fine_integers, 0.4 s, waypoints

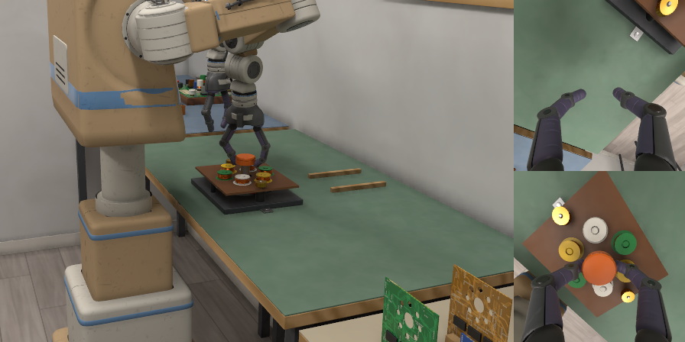R 303 6 84, 9 11 -99, 76 -64 0, 38, tips 0 -28 144, 0 27 145. L 323 260 116, 0 0 -100, -82 -57 0, 41, tips 0 29 146, 0 -28 146. Base. Camera -310 -1436 543, 39 87 -30, 92 -40 3
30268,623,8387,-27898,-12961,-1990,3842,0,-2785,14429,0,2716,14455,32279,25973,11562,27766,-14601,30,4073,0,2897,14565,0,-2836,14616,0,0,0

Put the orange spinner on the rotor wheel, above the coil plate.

30268,623,8987,-28007,-12885,-1908,2393,0,738,12869,0,-2159,11781,32329,25917,11562,27767,-14609,22,4084,0,2874,14562,0,-2800,14608,10,-5,-2
